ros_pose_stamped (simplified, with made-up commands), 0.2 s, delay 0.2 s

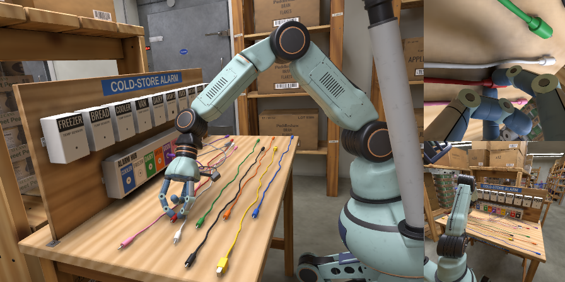R 448 350 11, -1 57 -82, -1 82 57, 18, tips 0 29 102, 11 0 142, -11 0 142. Base. Camera 103 909 371, 37 -89 -26, -93 -36 -8
pose: {position: {x: 0.4484, y: 0.3503, z: 0.0112}, orientation: {x: 0.004, y: -0.953, z: -0.301, w: 0.002}}
gripper: {position: 0.0175}
thumb: {thumb_x: 0.0000, thumb_y: 0.0285, thumb_z: 0.1021}
index: {index_x: 0.0107, index_y: -0.0003, index_z: 0.1418}
middle: {middle_x: -0.0110, middle_y: 0.0003, middle_z: 0.1421}
base: {forward: 0.0000, left: 0.0000, turn_left: 0.000}

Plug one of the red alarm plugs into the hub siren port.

pose: {position: {x: 0.4489, y: 0.3496, z: 0.0116}, orientation: {x: -0.001, y: -0.954, z: -0.301, w: 0.001}}
gripper: {position: 0.0220}
thumb: {thumb_x: 0.0000, thumb_y: 0.0286, thumb_z: 0.1020}
index: {index_x: -0.0128, index_y: -0.0058, index_z: 0.1251}
middle: {middle_x: 0.0139, middle_y: -0.0036, middle_z: 0.1250}
